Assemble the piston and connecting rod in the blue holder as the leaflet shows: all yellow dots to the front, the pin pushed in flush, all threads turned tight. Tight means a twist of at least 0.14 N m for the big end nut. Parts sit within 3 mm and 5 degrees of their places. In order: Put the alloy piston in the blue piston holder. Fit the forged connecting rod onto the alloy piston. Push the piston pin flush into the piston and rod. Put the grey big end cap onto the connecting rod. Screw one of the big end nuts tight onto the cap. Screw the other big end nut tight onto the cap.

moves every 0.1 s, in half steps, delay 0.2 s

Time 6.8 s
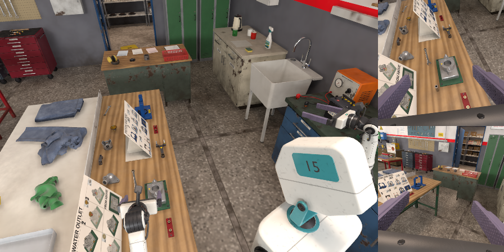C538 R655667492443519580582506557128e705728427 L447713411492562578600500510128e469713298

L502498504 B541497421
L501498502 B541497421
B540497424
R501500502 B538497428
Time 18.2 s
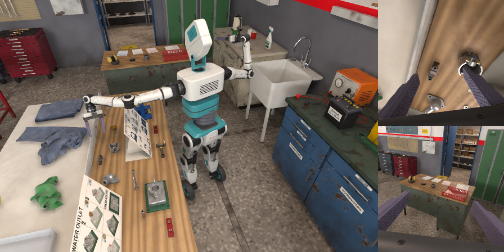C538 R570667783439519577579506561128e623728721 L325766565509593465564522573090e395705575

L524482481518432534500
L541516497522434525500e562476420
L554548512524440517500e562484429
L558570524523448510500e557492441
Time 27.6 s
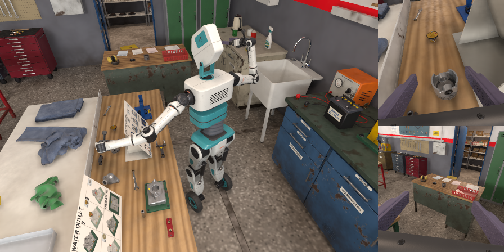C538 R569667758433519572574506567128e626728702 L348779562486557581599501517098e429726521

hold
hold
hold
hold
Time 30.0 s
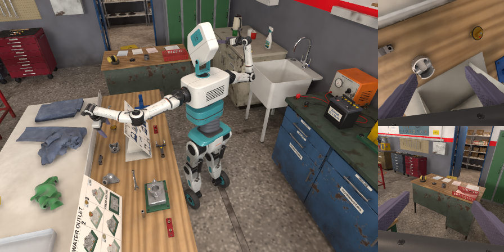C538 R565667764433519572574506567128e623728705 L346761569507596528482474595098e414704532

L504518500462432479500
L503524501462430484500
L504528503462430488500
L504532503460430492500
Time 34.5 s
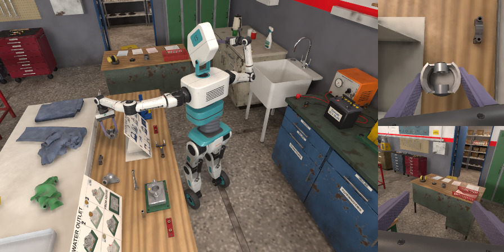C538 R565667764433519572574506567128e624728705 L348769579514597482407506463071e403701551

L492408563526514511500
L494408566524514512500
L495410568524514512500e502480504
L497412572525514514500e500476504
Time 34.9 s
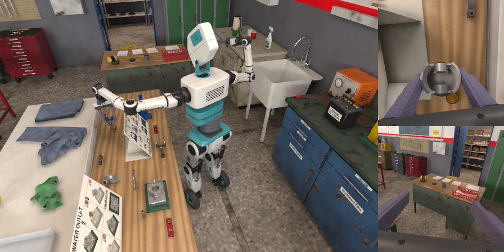C538 R565667764433519572574506567128e624728705 L347749592505600501404505473071e404698550

L500414572522514516500
L502416576520514517500
L503420580518514518500
L507424582516516518500
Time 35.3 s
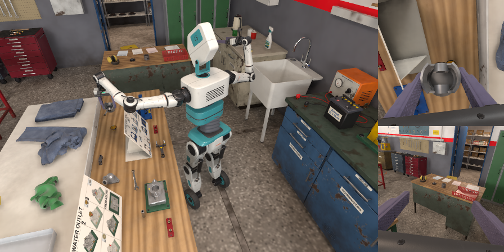C538 R565667764433519572574506567128e624728705 L346731608495598518401498484071e403693552

L513428586514518522500
L517434588512518523500
L522444593508518523500
L527454594503518523500
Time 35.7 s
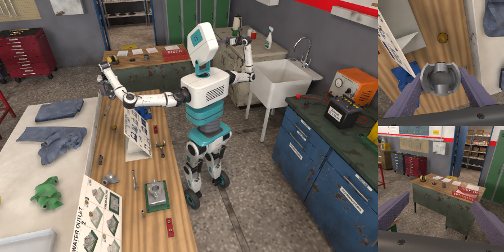C538 R565667764433519572574506567128e624728705 L349715627483594529402483496071e402689557

L534470595499520523500e496476536
L541482596495522525500e497476538
L548498592490524523500
L551516588486526521500
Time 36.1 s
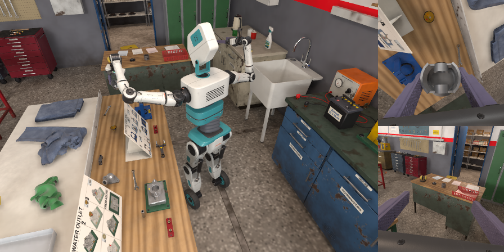C538 R565667764433519572574506567128e624728705 L356708648470590532407465511071e401684565

L552532581483526520500
L554544573481524519500
L557554565477524517500
L557562561475526513500
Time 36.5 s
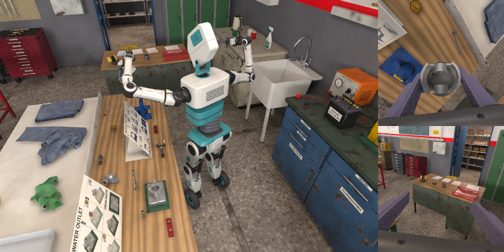C538 R565667764433519572574506567128e624728705 L368715666462588527418454533071e400681578

L556568554474526511500e504498563
L554576546475524509500e507500564
L553580540475522509500e508508566
L551582537474522507500e510514567
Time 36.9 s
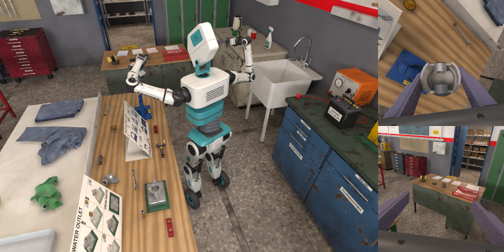C538 R565667764433519572574506567128e624728705 L381732679457589515432457559071e401681593

L550586535475524504500e514518570
L548588531474522502500
L548588527474522502500
L546590523473522501500
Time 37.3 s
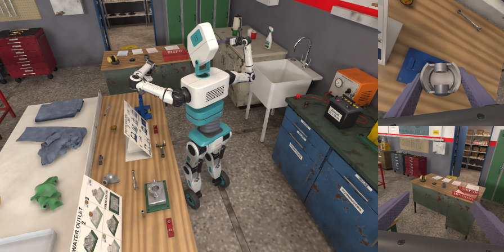C538 R565667764433519572574506567128e624728705 L391749685456590506443467575071e404685608

L545592521475520500500
L543594518475520500500
L542594516475520500500
L541594517476520497500
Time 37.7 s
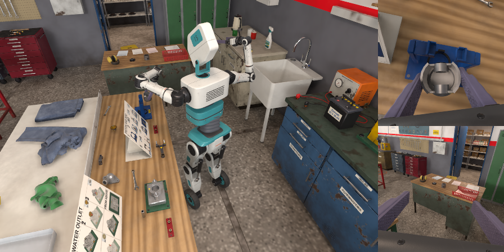C538 R565667764433519572574506567128e624728705 L401770690456590494456484589071e410694623

L523580513480518497500
L492556502487512500500
L465534494494506501500
L451520489
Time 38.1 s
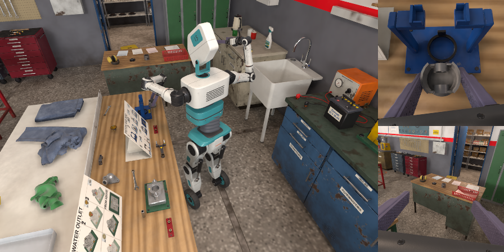C538 R565667764433519572574506567128e624728705 L405787692456588485467499595071e417704633

L446512488
L446510488
L451510488
L454510490
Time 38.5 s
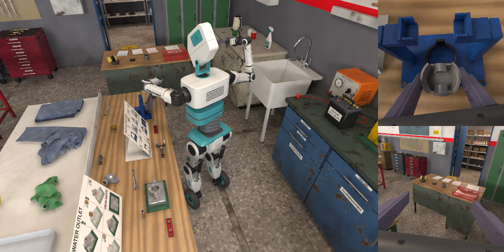C538 R565667764433519572574506567128e624728705 L394791690456588485468500595071e414706630

L467508493
L485502497
L497498499
hold
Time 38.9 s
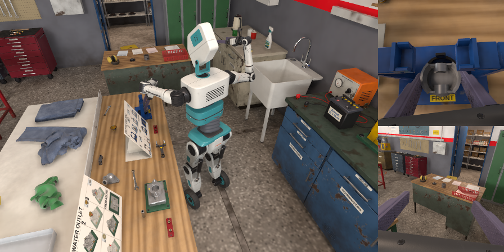C538 R565667764433519572574506567128e624728705 L387793688456588485468500595071e413707628

hold
L492500497
L484502495500498500500
L483504493
L486504496
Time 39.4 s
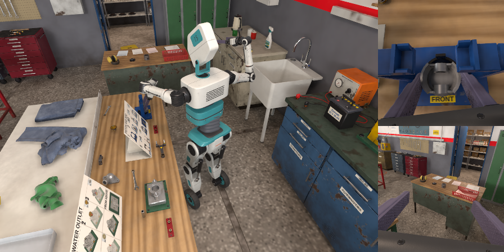C538 R565667764433519572574506567128e624728705 L385793688455588485468500595071e412708627

L493506499
L497508499
L500510500
L500510500
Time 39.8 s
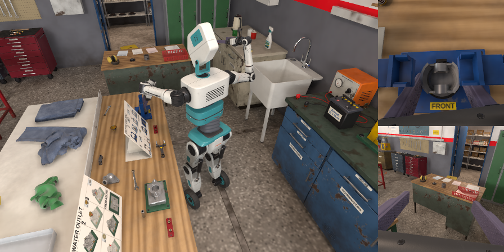C538 R565667764433519572574506567128e624728705 L383795687456588485468500595071e412709627

L502508499
L503506501
hold
hold
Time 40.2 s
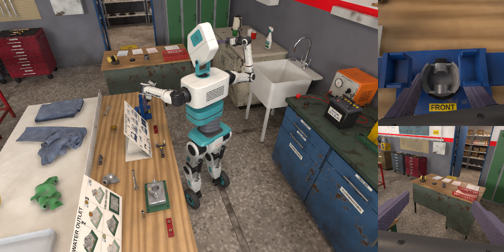C538 R565667764433519572574506567128e624728705 L383797687456588485467500595071e413710628

hold
L500500500500500500515
hold
hold
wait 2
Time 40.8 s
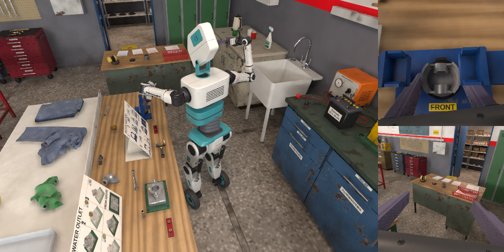C538 R565667764433519572574506567128e624728705 L383798687456588485467500595071e413710628

hold
L511496503
L528488510e506486508
L547480516
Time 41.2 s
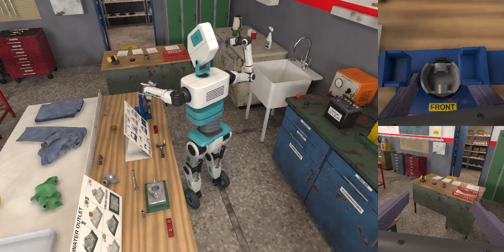C538 R565667764433519572574506567128e624728705 L384797687456588485467500595086e413710628

L563474521
L564474523
L555476519
L537484510
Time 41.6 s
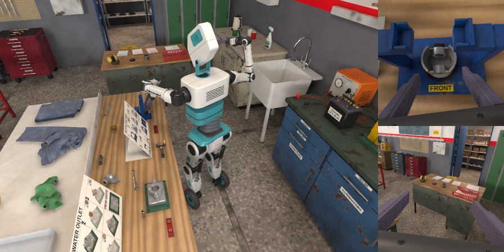C538 R565667764433519572574506567128e624728705 L397791692455588485468500595086e416706632

L516494505
hold
hold
hold
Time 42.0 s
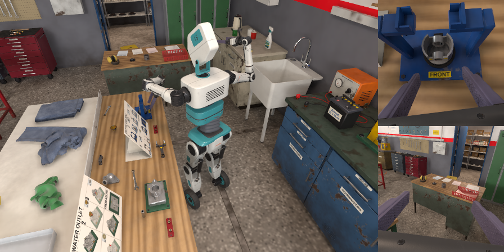C538 R565667764433519572574506567128e624728705 L401790693456588485467500595086e418706634

L503498485496504493460
L511496465492510484500
L519494438486516473500
L528494415480520466500
L533492399478526458500
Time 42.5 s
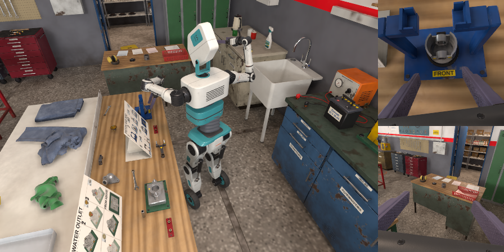C538 R565667764433519572574506567128e624728705 L403789686464592482475509596058e412704628

L538490392479530455500
L538490387481532456500
L541490388482534457500
L540492386483534459500e473498419
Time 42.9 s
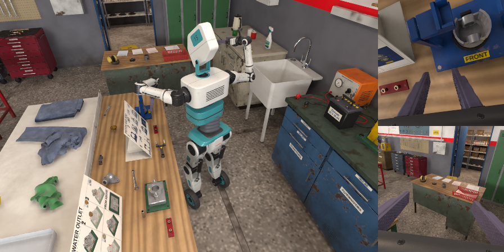C538 R565667764433519572574506567128e624728705 L410788666486596474498526597046e403703610

L538494387486534460500e478500419
L538496387489536463500e483502416
L538498387490536464500
L536500388489536465500
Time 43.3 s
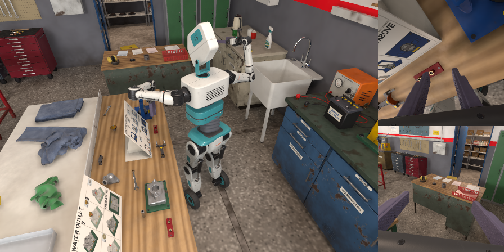C538 R565667764433519572574506567128e624728705 L418786642506594466532531590046e398703592

L535504387490536467500
L535508387490536469500
L534512389491536473500
L533516390491536473500
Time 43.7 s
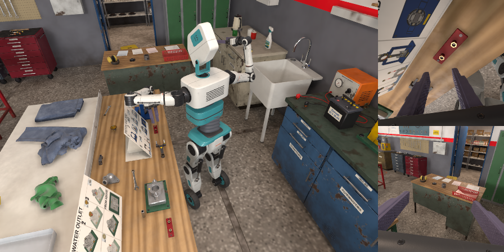C538 R565667764433519572574506567128e624728705 L426786617518588456562525575046e397705575

L531520391491536473500
L531524391490536476500
L530526394490536476500e511504456
L528530395488534477500
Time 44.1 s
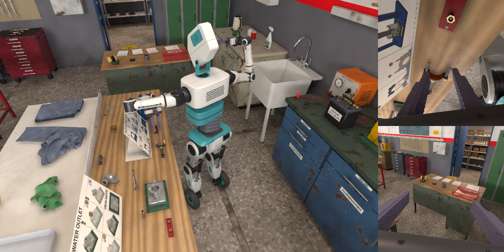C538 R565667764433519572574506567128e624728705 L434791590521580444586513550046e400708562

L525532401488534481500
L522528421490528485500
L516520444493520488500
L507510471
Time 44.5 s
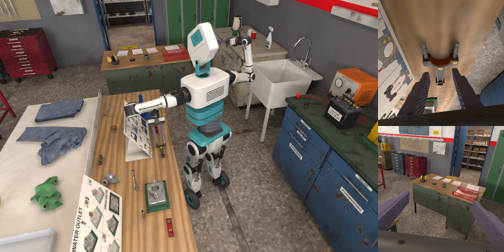C538 R565667764433519572574506567128e624728705 L439797571517573434596503529046e402711555

L503504492499502498500
hold
hold
L502512486
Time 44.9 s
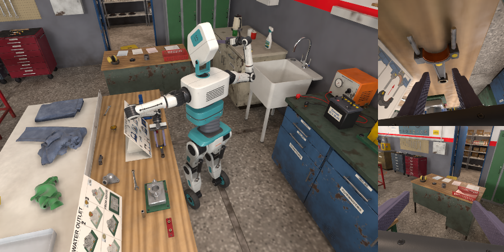C538 R565667764433519572574506567128e624728705 L440799565516571431597500522046e402711555

L504524473
L505528470
L504524478
L504514486
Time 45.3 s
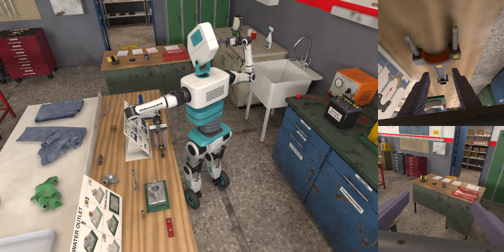C538 R565667764433519572574506567128e624728705 L441802562516571431597500523046e403712553

hold
hold
hold
L500500500500498500460
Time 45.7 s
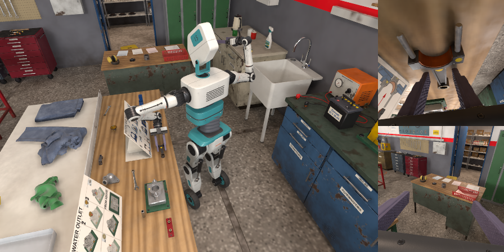C538 R565667764433519572574506567128e624728705 L441805559516571431597500523046e403713552

L500500500500498500460
L500500500500500500460
hold
L500500500500500500460
L500500500500500500477
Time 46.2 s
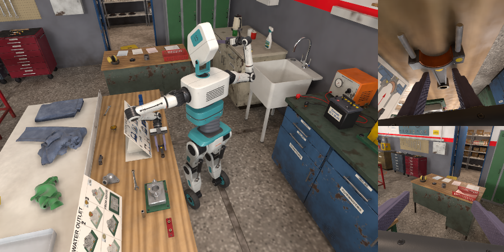C538 R565667764433519572574506567128e624728705 L441805559517571431597500523033e403712552

hold
hold
L498488501
L497468504501500502500
L492456523503502505500
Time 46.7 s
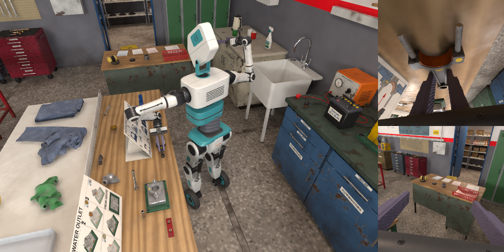C538 R565667764433519572574506567128e624728705 L441805559517571431597500523022e403712551

L481458550507502512500
L468462578510504519500
L463470594512504523500
L461478602514502527500
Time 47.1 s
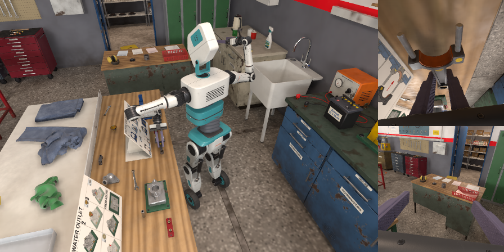C538 R565667764433519572574506567128e624728705 L438797567511574434597505522022e402710553

L460480605517498527500
L462480604518496526500
L463482605521494527500e489486569
L463484605522492529500
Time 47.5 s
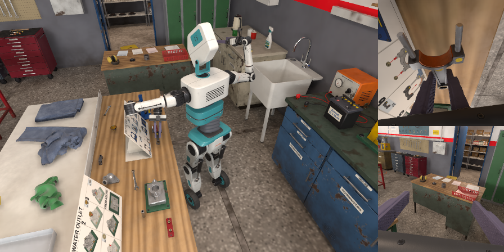C538 R565667764433519572574506567128e624728705 L430791589495582443595522523022e398710568

L464482607523490531500
L465482606525486530500
L465482606527482531500
L466484608528478533500
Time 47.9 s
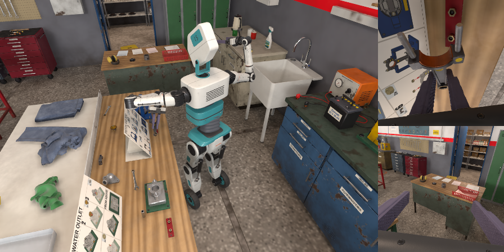C538 R565667764433519572574506567128e624728705 L421788615478588458584539537022e397707583

L466484608528476533500e507492564
L466482608530474532500e511488569
Re503500501 L469482609533470532500e515488567
L471482608535466536500e518478574
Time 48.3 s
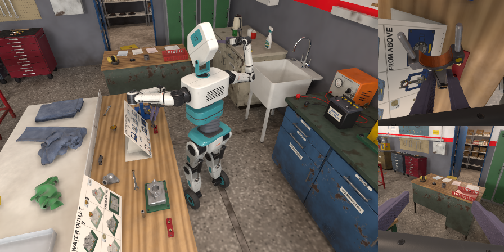C538 R565667764433519572574506567128e624728705 L414784636465589469568546557022e399706598

L471478608537464537500e525478577
L472478605538462539500e532492578
L474476606541458539500e539490583
L477474602542458541500e550486587
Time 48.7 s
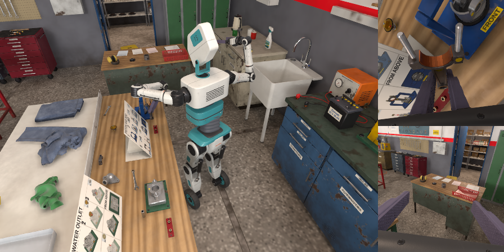C538 R565667764433519572574506567128e624728705 L407780663447583481532540586022e404703614

L480472594539458540500e558484585
L482474582536462538500e561490577
L484472569532468535500
L479480547526476527500
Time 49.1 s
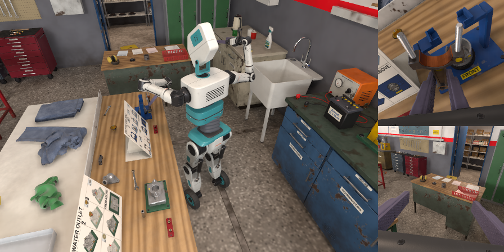C538 R565667764433519572574506567128e624728705 L403775683430569484493516598022e417701633

L468492526516484518500
L455500508510492511500
L448506496
L446506488
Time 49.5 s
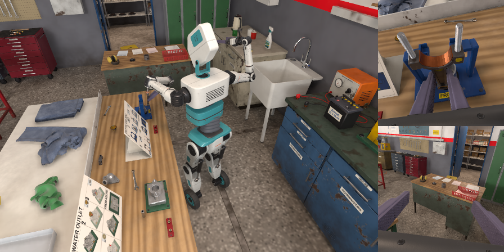C538 R565667764433519572574506567128e624728705 L396773690422561483478500598022e422703638

L452506487
L469502492
L487500498
L497498499
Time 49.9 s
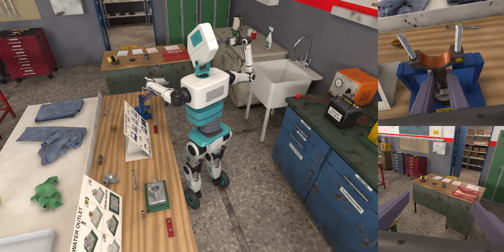C538 R565667764433519572574506567128e624728705 L387774688422561483478500598022e418703634

hold
hold
L502504499
L502510499501500502500
L502510499
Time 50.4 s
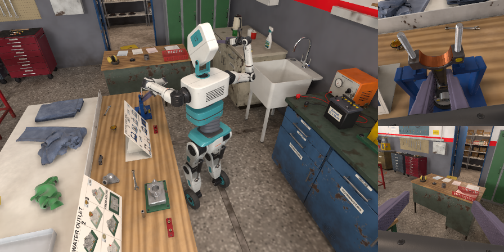C538 R565667764433519572574506567128e624728705 L386775688422561483478500598022e418703634

L500506500
L505502502
L508500503
L505500502500500500500
